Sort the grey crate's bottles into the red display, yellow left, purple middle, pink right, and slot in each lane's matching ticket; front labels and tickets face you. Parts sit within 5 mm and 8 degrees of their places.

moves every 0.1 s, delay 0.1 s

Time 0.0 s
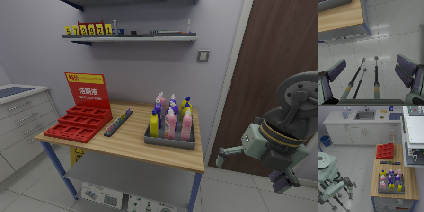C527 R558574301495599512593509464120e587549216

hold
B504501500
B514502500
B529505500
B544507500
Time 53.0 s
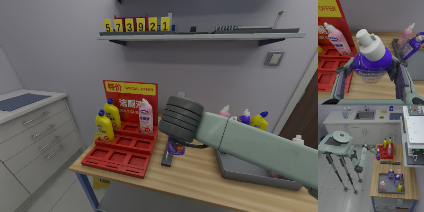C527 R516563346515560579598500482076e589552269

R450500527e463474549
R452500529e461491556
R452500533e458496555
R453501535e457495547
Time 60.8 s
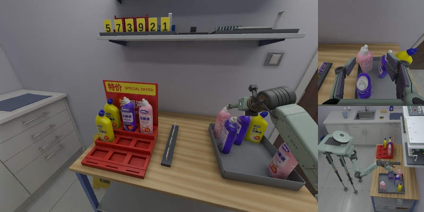C527 R606570386518557580598500478079e596584261

R534510496
R517505498
hold
hold
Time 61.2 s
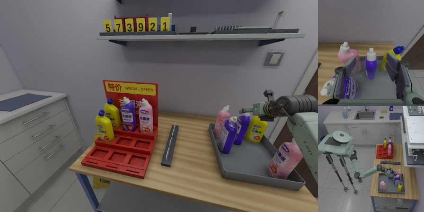C527 R620575385518557580598500478079e596587260

hold
hold
R501513507
R503527514
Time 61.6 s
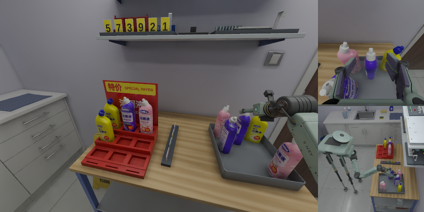C527 R620575385518557580598500478079e596587260

R505539519
R505539519
R503534517
R503527514
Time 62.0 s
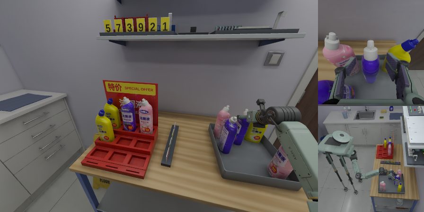C527 R622590393518557580598500478079e595593263

R503520510
R502515508
R500508504
hold
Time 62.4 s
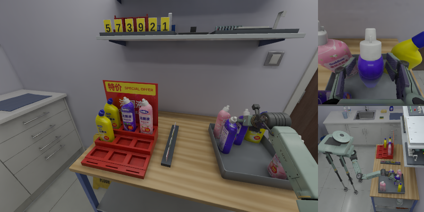C527 R623598397518557580598500478079e594597266

hold
R501500500500500500460
R500500500500500500460
R500500500500500500460
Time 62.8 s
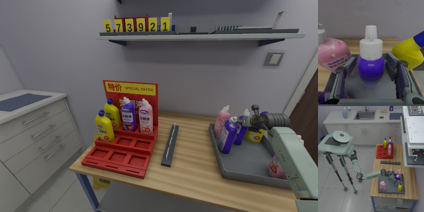C527 R623598397518557580598500478075e593598266

R500499500500500500464
hold
R500500500
hold
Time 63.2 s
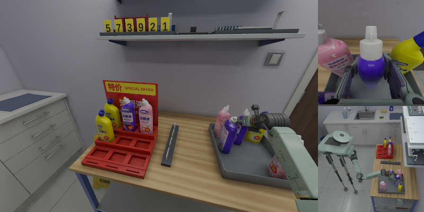C527 R623598397518557580598500478052e593598266

hold
hold
hold
R500484500
R499466500500499500500
